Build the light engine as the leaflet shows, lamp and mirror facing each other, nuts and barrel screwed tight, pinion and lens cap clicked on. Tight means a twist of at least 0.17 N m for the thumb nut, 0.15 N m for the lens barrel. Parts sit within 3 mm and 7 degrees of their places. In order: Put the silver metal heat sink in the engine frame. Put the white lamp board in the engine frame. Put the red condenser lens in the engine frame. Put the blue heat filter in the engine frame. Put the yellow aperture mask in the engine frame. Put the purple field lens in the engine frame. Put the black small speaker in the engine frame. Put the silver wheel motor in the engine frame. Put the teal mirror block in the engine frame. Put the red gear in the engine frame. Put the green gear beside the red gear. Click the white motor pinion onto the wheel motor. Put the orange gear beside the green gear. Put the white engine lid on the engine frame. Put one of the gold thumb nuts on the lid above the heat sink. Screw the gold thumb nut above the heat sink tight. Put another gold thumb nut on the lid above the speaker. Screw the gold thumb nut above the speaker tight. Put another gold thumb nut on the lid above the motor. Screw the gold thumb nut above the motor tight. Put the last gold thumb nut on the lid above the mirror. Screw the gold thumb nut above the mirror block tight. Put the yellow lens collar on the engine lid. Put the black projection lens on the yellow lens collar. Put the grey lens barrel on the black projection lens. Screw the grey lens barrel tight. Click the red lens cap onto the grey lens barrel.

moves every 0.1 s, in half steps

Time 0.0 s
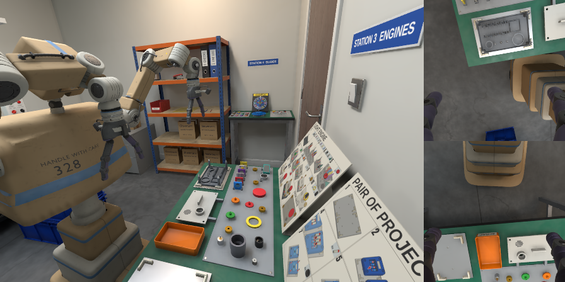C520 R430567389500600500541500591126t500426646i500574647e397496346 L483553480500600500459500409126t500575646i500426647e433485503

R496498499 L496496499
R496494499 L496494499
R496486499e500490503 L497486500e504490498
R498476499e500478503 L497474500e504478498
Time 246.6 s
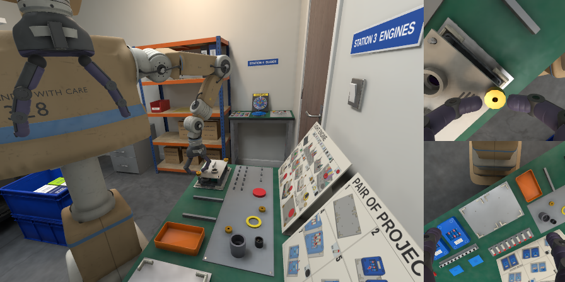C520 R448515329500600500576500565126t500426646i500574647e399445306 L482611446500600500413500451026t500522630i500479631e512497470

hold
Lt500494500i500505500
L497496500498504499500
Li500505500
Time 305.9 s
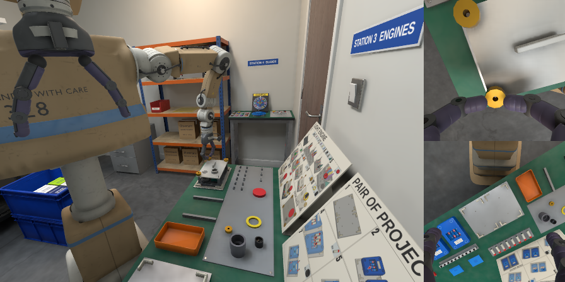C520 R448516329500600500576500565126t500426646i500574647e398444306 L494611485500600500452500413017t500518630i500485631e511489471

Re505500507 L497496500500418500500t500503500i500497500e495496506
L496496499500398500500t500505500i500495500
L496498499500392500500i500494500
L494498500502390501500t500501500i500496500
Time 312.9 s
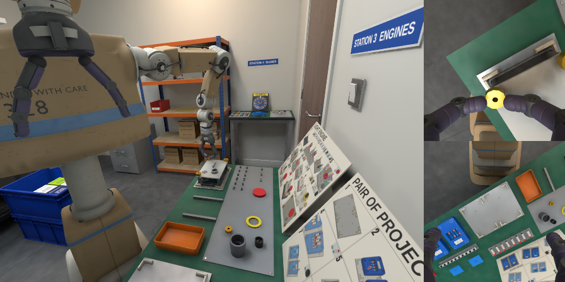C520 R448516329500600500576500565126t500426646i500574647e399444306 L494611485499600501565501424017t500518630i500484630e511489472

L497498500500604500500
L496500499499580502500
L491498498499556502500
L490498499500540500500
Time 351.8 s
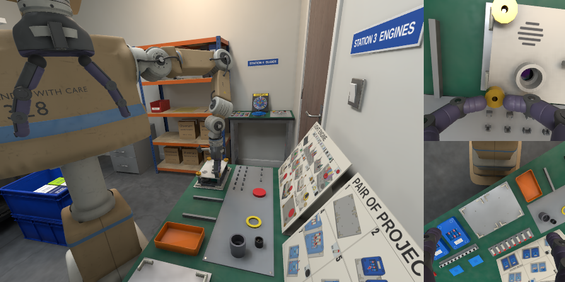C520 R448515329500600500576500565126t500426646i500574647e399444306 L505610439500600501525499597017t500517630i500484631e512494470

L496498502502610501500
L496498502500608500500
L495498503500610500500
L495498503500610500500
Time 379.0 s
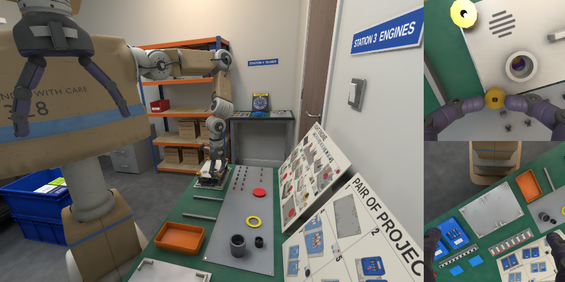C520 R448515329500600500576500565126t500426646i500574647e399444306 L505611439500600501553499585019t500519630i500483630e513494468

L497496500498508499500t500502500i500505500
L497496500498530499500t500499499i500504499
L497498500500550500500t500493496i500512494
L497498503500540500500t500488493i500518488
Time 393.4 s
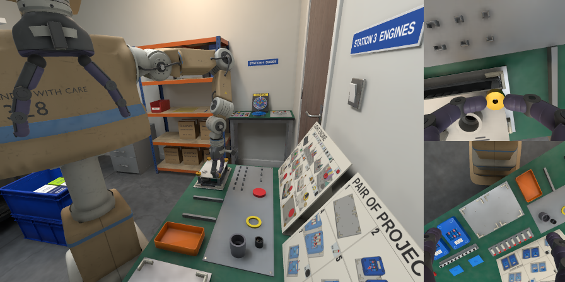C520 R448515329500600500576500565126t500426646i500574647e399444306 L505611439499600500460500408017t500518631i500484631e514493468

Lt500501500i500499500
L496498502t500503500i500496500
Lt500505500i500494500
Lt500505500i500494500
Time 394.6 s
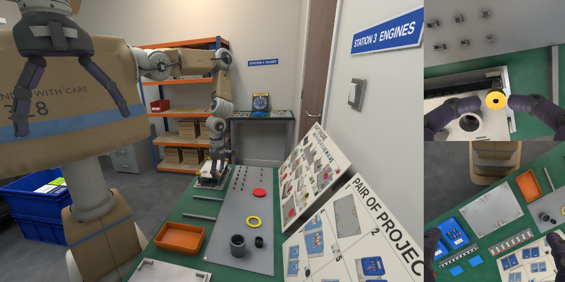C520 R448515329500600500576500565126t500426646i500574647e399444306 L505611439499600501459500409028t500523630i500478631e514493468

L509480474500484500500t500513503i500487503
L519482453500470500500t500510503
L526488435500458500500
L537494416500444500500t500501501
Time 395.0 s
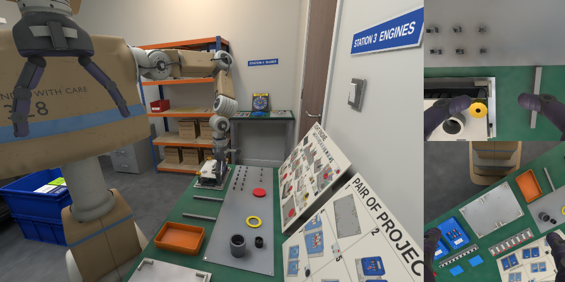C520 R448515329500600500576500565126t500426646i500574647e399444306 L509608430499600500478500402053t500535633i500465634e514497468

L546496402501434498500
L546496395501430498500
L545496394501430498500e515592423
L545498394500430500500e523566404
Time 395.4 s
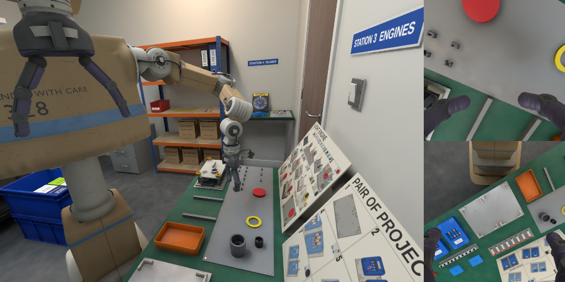C520 R448515329500600500576500565126t500426646i500574647e399444306 L519608410499600500527500404053t500535634i500465634e515518458

L546498392500430500500e528542395
L543502395501430498500e526526394
L539510407501436498500e521512403
L529530428500446497500e513508419
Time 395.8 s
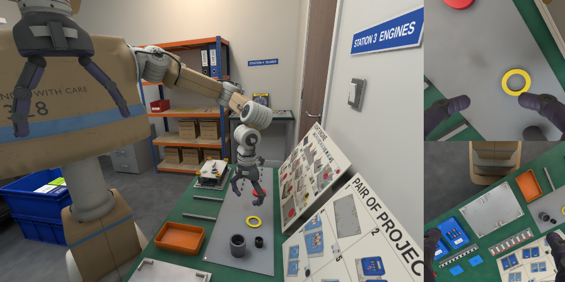C520 R448516329500600500576500565126t500426646i500574647e399444306 L529610388499600500569501428053t500535634i500465634e520524437

L520548454500458497500e503510440
L510550479500476497500e496516465
L502542494e493518484
L497526500
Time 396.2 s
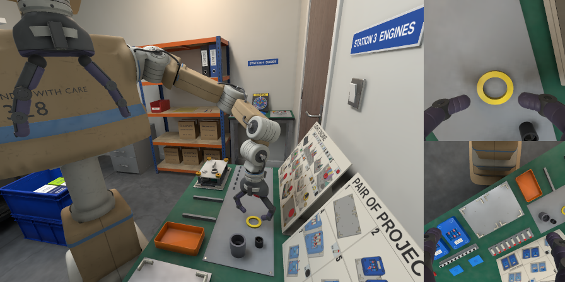C520 R448516329500600500576500565126t500426646i500574647e399444306 L532620382499600500582501443053t500535634i500465634e520527428

hold
hold
hold
L496504502
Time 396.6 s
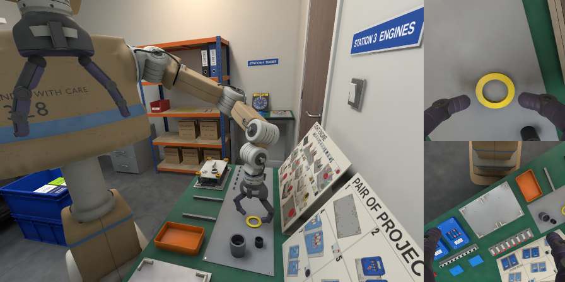C520 R448515329500600500576500565126t500426646i500574647e399444306 L532621382500600500582500443053t500535634i500465634e520527428

L497514503
L499518502
L497516500
L496508499
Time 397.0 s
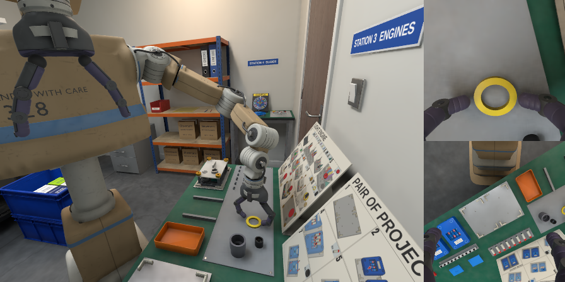C520 R448515329500600500576500565126t500426646i500574647e399444306 L532625382500600500582500443053t500535634i500465634e519529427

L497502500
hold
hold
L497500500t500496497i500505496
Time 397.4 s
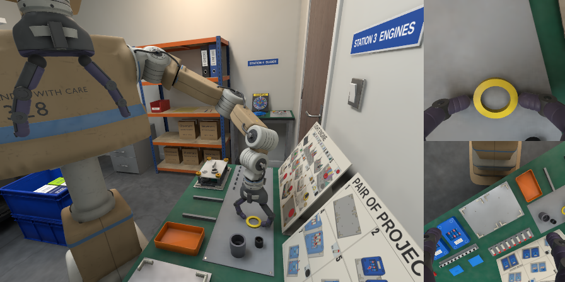C520 R448515329500600500576500565126t500426646i500574647e399444306 L532626382500600500582500443053t500535634i500465634e519529427

L497502500t500494496
Li500505497
L497498500t500502501i500501500
Lt500501502i500504500
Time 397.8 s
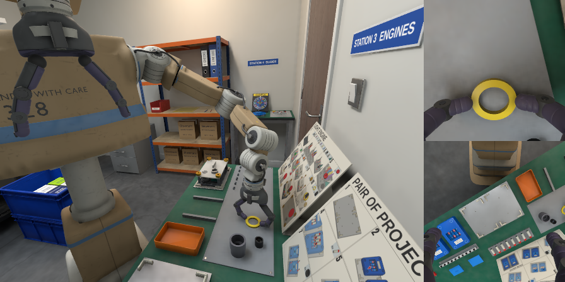C520 R448515329500600500576500565126t500426646i500574647e399444306 L532626382500600500582500443046t500531631i500468631e519530427

Lt500499501i500505499
Lt500497499i500505498
Lt500495497i500505498
Li500504499
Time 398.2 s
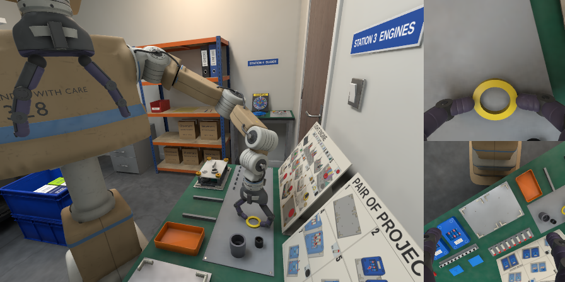C520 R448515329500600500576500565126t500426646i500574647e399444306 L532626382500600500582500443045t500532631i500471630e519530427

hold
L496496502t500497498
L496486502
L497470500
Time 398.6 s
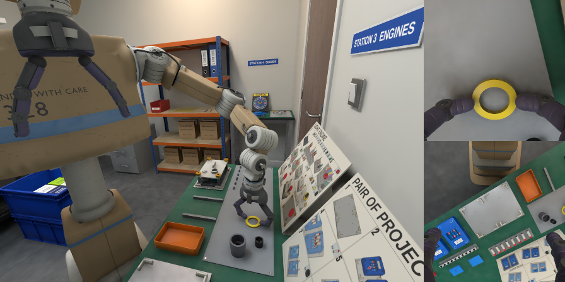C520 R448516329500600500576500565126t500426646i500574647e399444306 L532626382500600500582500443044t500531630i500470630e519529427

L497444500498496499500t500495499i500508498
L495424506500490500500
L487416525500474500500t500494499i500510497e519452534
L476422550500458500500e519438552
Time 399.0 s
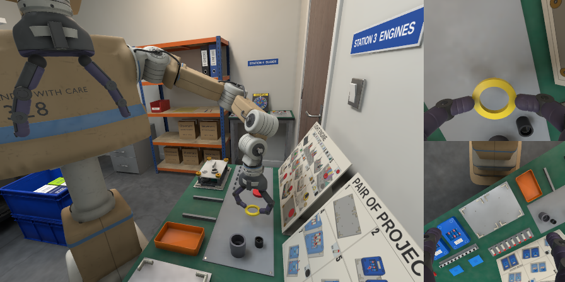C520 R448515329500600500576500565126t500426646i500574647e399444306 L531612384501600499587499451044t500531630i500470631e522523432

L460448584502444501500t500493498i500510497e509436576
L448478608500438503500e492448593
L442492619500436503500
L441496620500436503500
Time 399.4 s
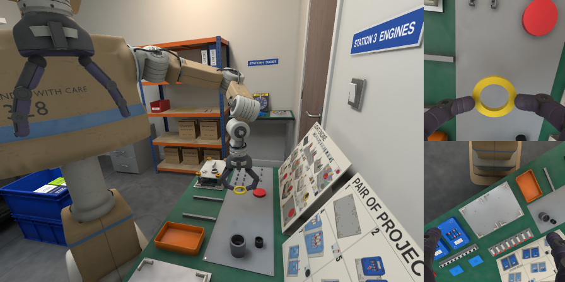C520 R448515329500600500576500565126t500426646i500574647e399444306 L522606404501600500600499491043t500530630i500471631e521511451

L443498617500438503500
L442498619500438503500
L443496617499438502500
L445496615500440500500
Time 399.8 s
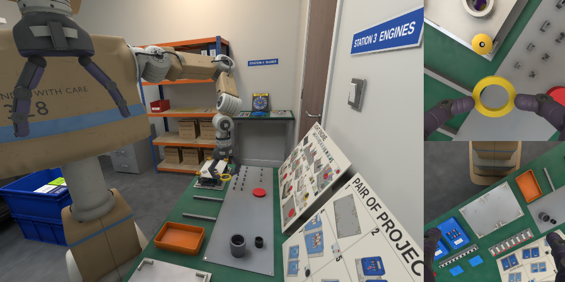C520 R448515329500600500576500565126t500426646i500574647e399444306 L512606425501600500595499530043t500530630i500471631e514497468

L450498607500444500500
L456502596500450500500
L468508570499464502500
L478514544499478502500
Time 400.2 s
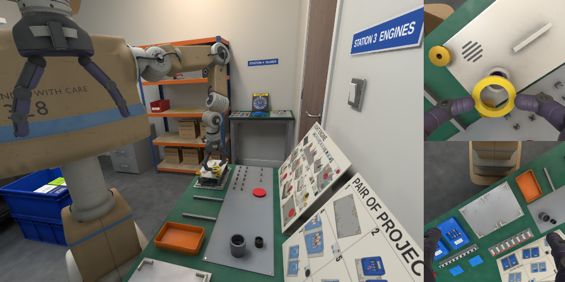C520 R448515329500600500576500565126t500426646i500574647e399444306 L502607448500600501576499566043t500530630i500471631e509487473

L489510522498490499500
L495502506
L497498500500500500500
hold
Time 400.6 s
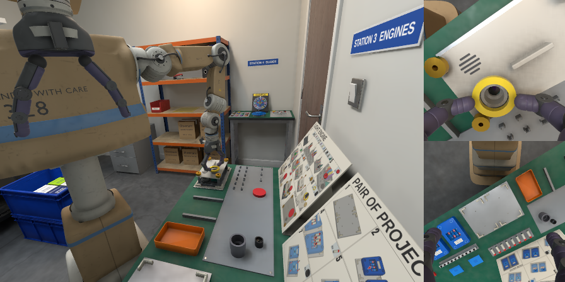C520 R448516329500600500576500565126t500426646i500574647e399444306 L501609451500600500572500569043t500530630i500471631e509487473

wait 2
L498498499
hold
L498502499
L498506499
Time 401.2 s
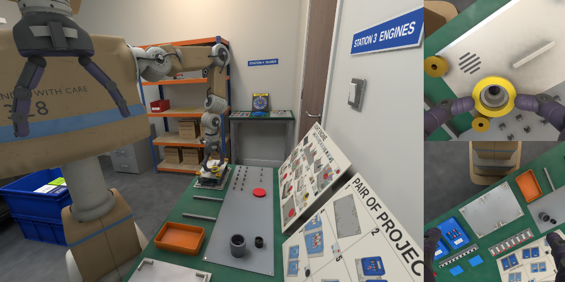C520 R448515329500600500576500565126t500426646i500574647e399444306 L501610450500600500572500569043t500530630i500471631e509488473

L497506500
L497506500
L497506500
L497506500
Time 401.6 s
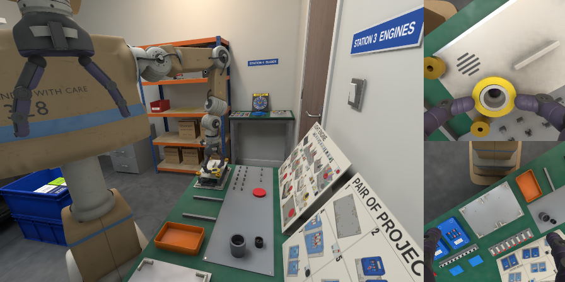C520 R448515329500600500576500565126t500426646i500574647e399444306 L501611450500600500572500569043t500530630i500471631e510489472

L497506500
L497506500
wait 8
Lt500496499i500507498
L497496500t500499500i500501500
Lt500502500i500498500
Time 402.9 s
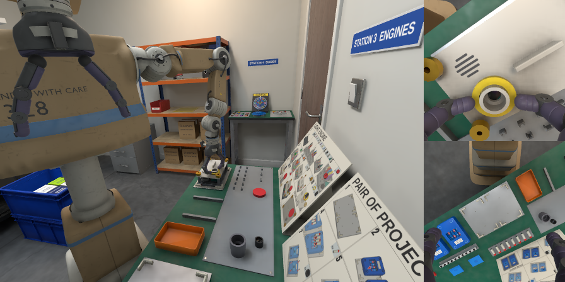C520 R448516329500600500576500565126t500426646i500574647e399444306 L501613450500600500572500569043t500530631i500471631e510491472

Lt500504500i500496501
Lt500505502i500495502
Lt500503502i500497502
hold
L497496500
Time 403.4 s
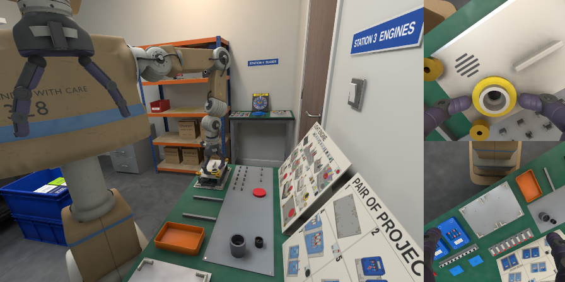C520 R448515329500600500576500565126t500426646i500574647e399444306 L501613450500600500572500569052t500535632i500466633e510491472

L498492496t500499500
L503484484
L508480465500498500500
L516484443500496500500
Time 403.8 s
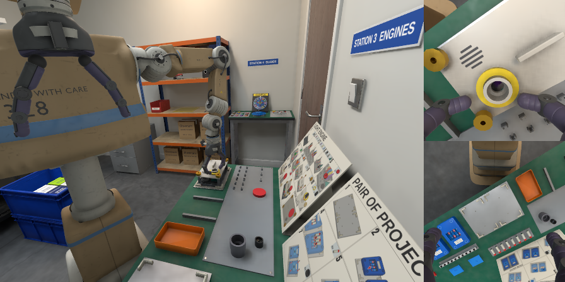C520 R448515329500600500576500565126t500426646i500574647e399444306 L502610447500600500572500569051t500534632i500466633e510490472

L524490418500496500500
L530494402500494500500
L535496391500494500500
L536496386501494498500
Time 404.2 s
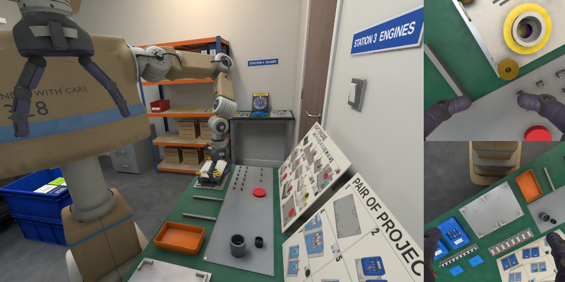C520 R448515329500600500576500565126t500426646i500574647e399444306 L508609427500600499569500572051t500534632i500466633e514500466

L536498386501494498500
L536498386501494498500
L534496388502494501500
L536496386500494500500
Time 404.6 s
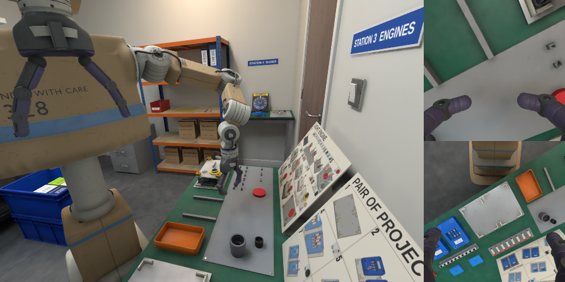C520 R448515329500600500576500565126t500426646i500574647e399444306 L517609404500600500566500575051t500534632i500466633e520514451

L533496386501494498500e522532393
L533498389501494498500e520512386
L536496386501494498500e517500381
L534496388501494498500e508492381
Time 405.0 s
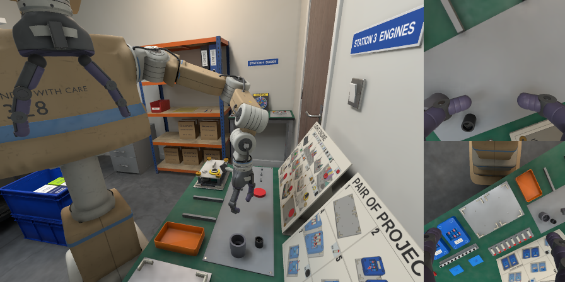C520 R448515329500600500576500565126t500426646i500574647e399444306 L525610380499600500563500578051t500534632i500466633e524518427

L532504396500494497500e497496388
L528520408
L518536435498496499500
L510544464
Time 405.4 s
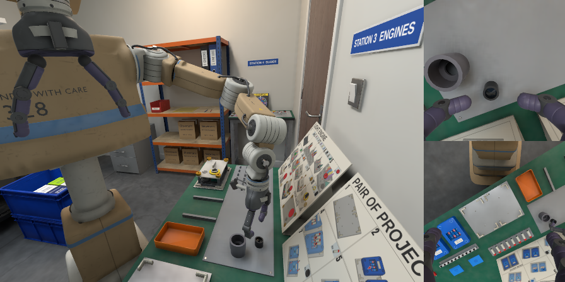C520 R448515329500600500576500565126t500426646i500574647e399444306 L531614361499600500560500580051t500534632i500466633e522520406

L502538488
L497522500
L497506503500500497500
hold
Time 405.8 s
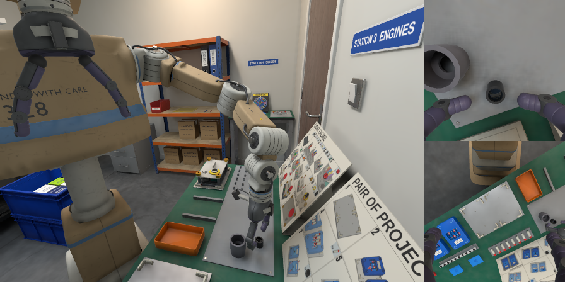C520 R448515329500600500576500565126t500426646i500574647e399444306 L532619359500600500559500580051t500534632i500466633e520522403

L497496500
L497500500t500495498i500505498
L497508500
L496514502i500504498
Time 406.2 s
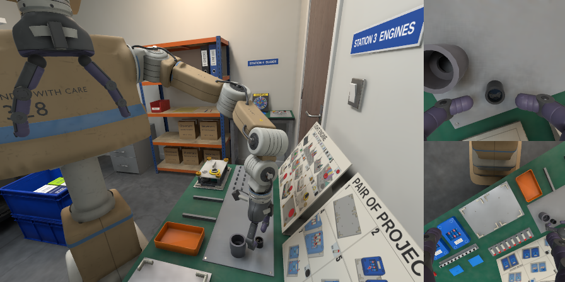C520 R448515329500600500576500565126t500426646i500574647e399444306 L532621359500600500559500580044t500530631i500470632e519523403

L497518500498500499500t500499499i500503499
L496514502t500499499i500505499
L496506502t500495499i500502499
Lt500493499i500504498
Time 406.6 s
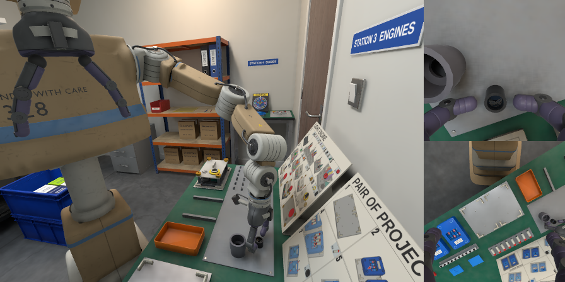C520 R448515329500600500576500565126t500426646i500574647e399444306 L532624359500600500559500580037t500528630i500474630e518525402

Lt500500501i500501500
Lt500501500i500504499
Li500500501
Lt500498499i500503499
Lt500499500i500500501
Lt500499501
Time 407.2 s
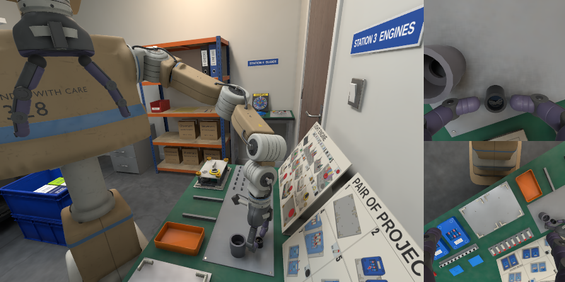C520 R448515329500600500576500565126t500426646i500574647e399444306 L532624359501600500559500580032t500525630i500476630e518525402

Li500499501
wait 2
Lt500495500i500505500
hold
Li500505500
Lt500497500i500505500
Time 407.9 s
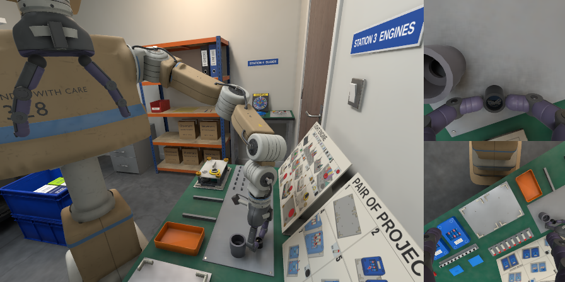C520 R448515329500600500576500565126t500426646i500574647e399444306 L532624359501600500559500580023t500520630i500481631e518525402

Lt500502500i500501500
Lt500500498i500503498
Lt500498498i500506497
Lt500495497i500508496
L496490502
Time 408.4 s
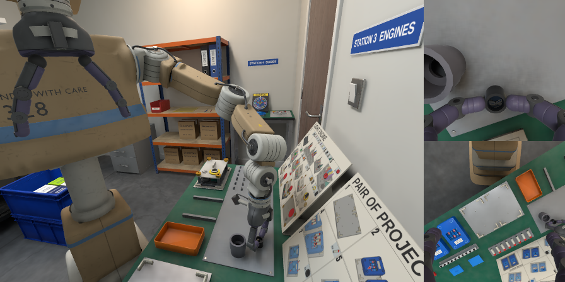C520 R448515329500600500576500565126t500426646i500574647e399444306 L532624359501600500559500580020t500520629i500483629e518525402

L496478502t500494498i500508497
L499460502
L497438503
L493422512500502500500
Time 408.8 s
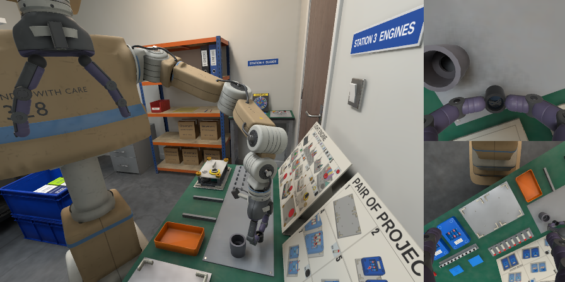C520 R448515329500600500576500565126t500426646i500574647e399444306 L532617359501600500559500580020t500520629i500483630e521521405

L486418535500504500500e528456544
L477434562502504501500e528448563
L467462592502506501500e523456582
L460484610502506501500e513472597
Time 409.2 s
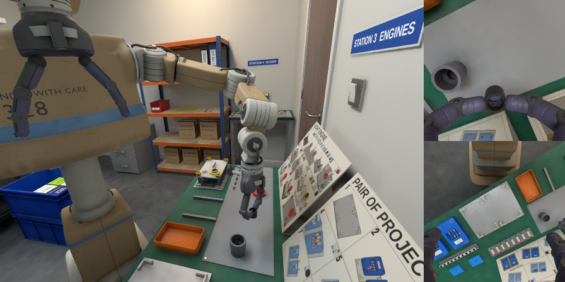C520 R448515329500600500576500565126t500426646i500574647e399444306 L528604371502600499562500578020t500520629i500483630e526512419

L456496617500506503500
L456498617502506504500
L456498620502506501500
L457498616502506501500
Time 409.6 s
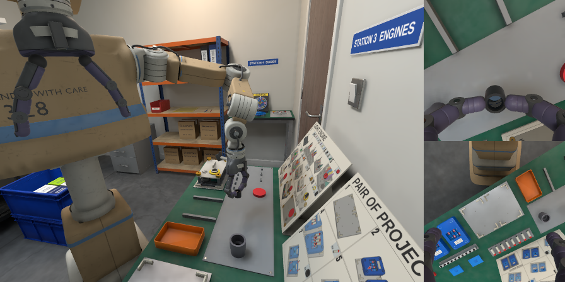C520 R448515329500600500576500565126t500426646i500574647e399444306 L519604395501600499565500576020t500520629i500483630e525508442

L457498616502506501500
L459498617502506501500
L459498614500506500500
L459496614499506502500
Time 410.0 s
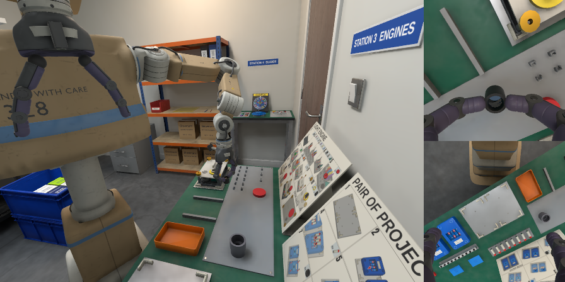C520 R448515329500600500576500565126t500426646i500574647e399444306 L511604419501600500569499573020t500520629i500483630e517501462

L458496619499506502500
L460498610500506500500
L465500601
L473504579500504500500
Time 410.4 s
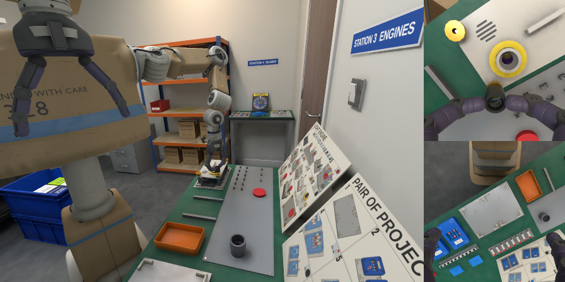C520 R448515329500600500576500565126t500426646i500574647e399444306 L503604442501600500571499570020t500520629i500483630e507489475

L479510556
L486514535500502500500
L491508516
hold
